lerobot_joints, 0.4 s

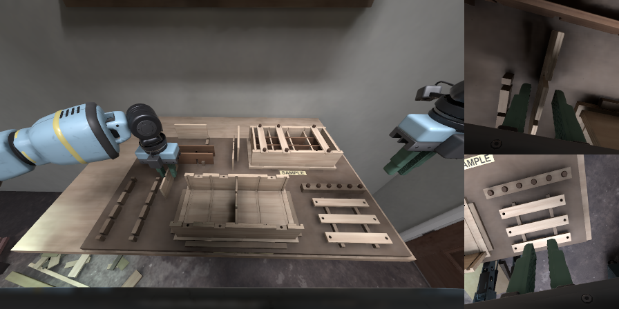R joints 124 73 -81 119 -76 107 -130, 387 -361 1107, 0 0 -100, -2 -100 0, 16. L joints 108 44 -92 101 87 -86 56, 501 220 945, 0 0 -100, -1 -100 0, 28. Torso joints 451. Base. Head 0 45. Camera 169 0 1368, 71 0 -71, 0 -100 0
{"right_j1.pos": 123.8, "right_j2.pos": 72.7, "right_j3.pos": -80.5, "right_j4.pos": 118.8, "right_j5.pos": -75.9, "right_j6.pos": 106.7, "right_j7.pos": -130.3, "right_grip.pos": 14, "left_j1.pos": 108.2, "left_j2.pos": 44.0, "left_j3.pos": -91.7, "left_j4.pos": 101.0, "left_j5.pos": 87.1, "left_j6.pos": -86.4, "left_j7.pos": 56.3, "left_grip.pos": 25, "t1.pos": 450.6, "forward.pos": 0.0, "left.pos": 0.0, "turn_left.pos": 0.0, "pan.pos": 0.1, "tilt.pos": 44.9}

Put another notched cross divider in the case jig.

{"right_j1.pos": 123.8, "right_j2.pos": 72.7, "right_j3.pos": -80.5, "right_j4.pos": 118.8, "right_j5.pos": -75.9, "right_j6.pos": 106.7, "right_j7.pos": -130.3, "right_grip.pos": 14, "left_j1.pos": 108.2, "left_j2.pos": 44.0, "left_j3.pos": -91.7, "left_j4.pos": 101.0, "left_j5.pos": 87.1, "left_j6.pos": -86.4, "left_j7.pos": 56.2, "left_grip.pos": 0, "t1.pos": 450.6, "forward.pos": -0.1, "left.pos": -0.1, "turn_left.pos": 0.0, "pan.pos": 0.2, "tilt.pos": 44.8}
